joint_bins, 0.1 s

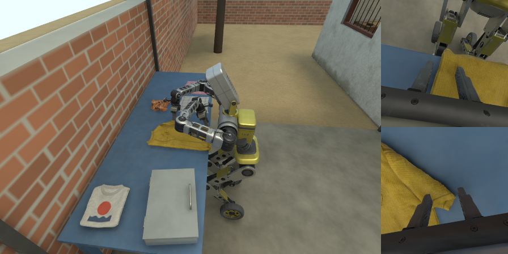R joints 90 46 -82 102 -91 91 54, 466 -180 44, 10 7 -99, 4 -100 -6, 47. L joints 97 -12 -90 94 120 -84 -74, 194 -134 46, -41 4 -91, -3 100 5, 42. Torso joints 238. Base. Camera 127 1055 1013, 13 -75 -65, -99 -15 -1

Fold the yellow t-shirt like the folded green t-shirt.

125 128 127 129 126 126 129 110 126 127 126 128 126 130 128 98 128 128 128 128
